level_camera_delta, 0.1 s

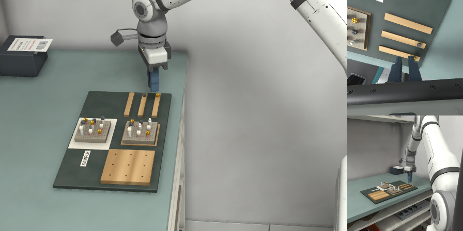R -64 744 1169, -1 100 0, -30 0 95, 12. Base. Camera 815, -1 58 81, 100 2 0

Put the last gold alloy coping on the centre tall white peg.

R510508524501499499500 B500500500
